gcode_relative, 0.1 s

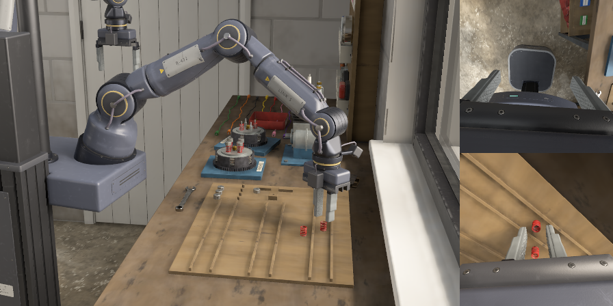R 20 -755 51, 0 0 -100, -57 -82 0, 29. L 377 -20 291, 0 0 -100, 0 -100 0, 110. Base. Camera -1390 -1011 668, 90 31 -31, 33 -94 0

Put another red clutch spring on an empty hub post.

T1 G91 G1 X0.2 Y0.2 Z-4.8
